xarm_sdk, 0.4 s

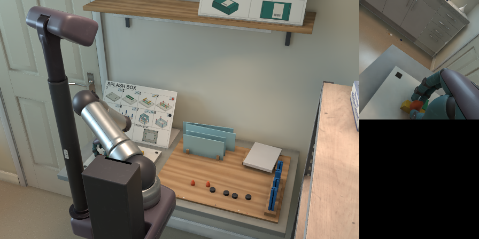R 456 411 62, -5 5 -100, 1 100 5, 13, tips 14 33 124, 24 61 125, 6 62 125, -10 42 56, -22 42 51. Base. Camera -816 -474 1202, 80 30 -53, 35 -94 -1
arm.set_servo_cartesian([455.9, 410.9, 62.5, 177.1, -2.9, 179.7])
arm.set_gripper_position(116)
arm.move_thumb(14.1, 33.2, 123.7)
arm.move_index(23.7, 60.6, 125.3)
arm.move_middle(6.0, 61.8, 124.8)
arm.move_ring(-10.0, 42.4, 56.0)
arm.move_little(-21.9, 41.8, 50.5)
base.move(0.0, 0.0, 0.0)

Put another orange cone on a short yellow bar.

arm.set_servo_cartesian([455.9, 411.4, 59.8, 177.1, -2.9, 179.7])
arm.set_gripper_position(0)
arm.move_thumb(15.1, 41.5, 121.5)
arm.move_index(22.8, 55.6, 123.3)
arm.move_middle(5.9, 57.5, 122.6)
arm.move_ring(-10.5, 41.9, 56.7)
arm.move_little(-21.5, 41.9, 50.4)
